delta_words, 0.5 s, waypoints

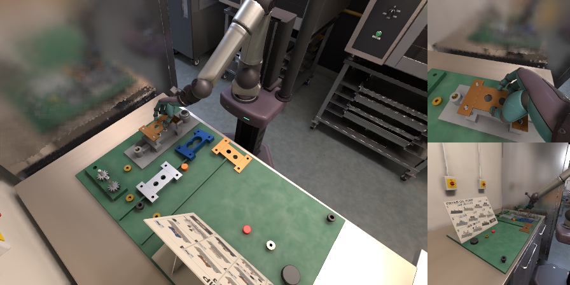R -200 698 637, -39 81 -43, -71 3 71, 23, tips 13 22 124, 16 75 125, 6 45 63, -10 42 56, -22 42 51. Base. Camera 817, 2 79 61, 100 -2 0

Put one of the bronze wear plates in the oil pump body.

R down 17 tipaway 2 tipright 2 close 15t507541482i505457482m500500500r500499500l500500500 B500500500
